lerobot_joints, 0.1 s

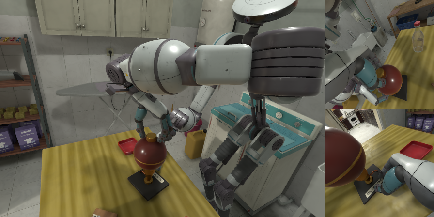R joints 34 14 -43 122 -1 -75 99, 579 132 34, 19 74 -65, 86 -45 -26, 13, tips 22 35 154, 23 81 154, 9 54 93. L joints -49 145 67 99 120 -108 -150, 614 187 248, -1 0 -100, 87 -49 -1, 46, tips 21 -25 153, 30 -91 154, 6 -91 154. Torso joints 469. Camera 777 709 639, -31 -83 -45, -95 31 9
{"right_j1.pos": 34.1, "right_j2.pos": 13.5, "right_j3.pos": -43.1, "right_j4.pos": 121.9, "right_j5.pos": -0.5, "right_j6.pos": -74.8, "right_j7.pos": 99.2, "right_grip.pos": 11, "right_thumb_x.pos": 21.7, "right_thumb_y.pos": 34.6, "right_thumb_z.pos": 153.7, "right_index_x.pos": 23.1, "right_index_y.pos": 80.6, "right_index_z.pos": 154.1, "right_middle_x.pos": 8.6, "right_middle_y.pos": 54.4, "right_middle_z.pos": 93.0, "left_j1.pos": -48.8, "left_j2.pos": 144.7, "left_j3.pos": 66.6, "left_j4.pos": 99.0, "left_j5.pos": 120.5, "left_j6.pos": -107.7, "left_j7.pos": -149.8, "left_grip.pos": 38, "left_thumb_x.pos": 21.2, "left_thumb_y.pos": -24.7, "left_thumb_z.pos": 152.9, "left_index_x.pos": 29.8, "left_index_y.pos": -90.7, "left_index_z.pos": 154.4, "left_middle_x.pos": 5.8, "left_middle_y.pos": -91.1, "left_middle_z.pos": 154.3, "t1.pos": 468.6}

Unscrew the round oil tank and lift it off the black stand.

{"right_j1.pos": 34.2, "right_j2.pos": 13.2, "right_j3.pos": -43.1, "right_j4.pos": 119.9, "right_j5.pos": 0.6, "right_j6.pos": -75.5, "right_j7.pos": 99.1, "right_grip.pos": 23, "right_thumb_x.pos": 21.6, "right_thumb_y.pos": 34.2, "right_thumb_z.pos": 153.8, "right_index_x.pos": 12.1, "right_index_y.pos": 110.5, "right_index_z.pos": 155.3, "right_middle_x.pos": 8.6, "right_middle_y.pos": 54.2, "right_middle_z.pos": 93.3, "left_j1.pos": -48.9, "left_j2.pos": 144.9, "left_j3.pos": 66.6, "left_j4.pos": 98.1, "left_j5.pos": 120.3, "left_j6.pos": -108.0, "left_j7.pos": -150.3, "left_grip.pos": 39, "left_thumb_x.pos": 21.3, "left_thumb_y.pos": -24.8, "left_thumb_z.pos": 152.9, "left_index_x.pos": 29.9, "left_index_y.pos": -91.2, "left_index_z.pos": 154.8, "left_middle_x.pos": 5.8, "left_middle_y.pos": -91.1, "left_middle_z.pos": 154.4, "t1.pos": 467.4}
